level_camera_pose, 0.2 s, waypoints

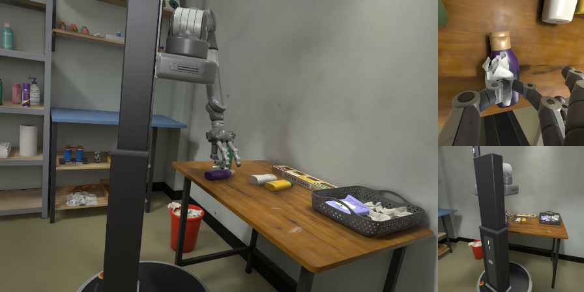R 55 345 1331, 20 93 -29, 52 -36 -78, 0, tips 0 -13 175, 30 95 176, 0 10 178, -30 95 176. Base. Camera 1162, 3 19 98, 99 -13 0
R514586583520593471552464422000t500500500i500500500m500500500r500500500 B500500500

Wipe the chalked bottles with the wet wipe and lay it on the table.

R517587586520593470552464422000t500518492i500501500m500470484r500501500
